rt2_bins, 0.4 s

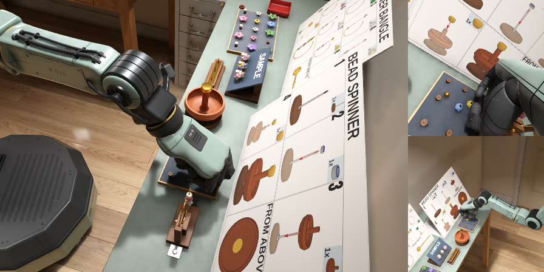R 692 -274 28, 0 0 -100, 91 -41 0, 4, tips 22 39 129, 24 73 131, 8 52 89, -13 48 80. Camera 641 -599 598, 9 60 -80, 100 -4 8

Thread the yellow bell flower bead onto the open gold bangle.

0 129 130 115 128 128 128 245 128 128 128 128 128 128 128 128 128 128 128 128
